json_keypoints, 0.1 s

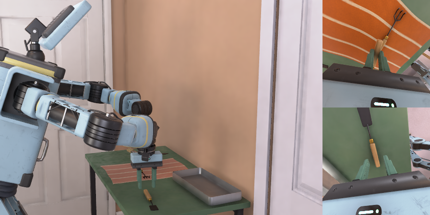R 434 -296 47, 0 0 -100, -99 11 0, 41. L 511 10 72, -1 -1 -100, -97 -24 1, 14. Base. Camera 1 -1653 579, 34 93 -17, 94 -34 0
{"right": {"points": [433.3, -295.8, 167.3, 464.0, -299.6, 47.4, 403.5, -292.7, 47.2]}, "left": {"points": [511.7, 11.4, 191.7, 494.4, 6.4, 71.9, 527.3, 14.5, 71.6]}, "base": [0.0, 0.0, 0.000]}

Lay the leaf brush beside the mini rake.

{"right": {"points": [433.2, -295.8, 167.1, 463.9, -299.5, 47.2, 403.4, -292.7, 47.0]}, "left": {"points": [517.9, -19.7, 184.7, 508.0, -20.9, 64.7, 528.0, -20.1, 64.7]}, "base": [0.1, 0.0, 0.000]}
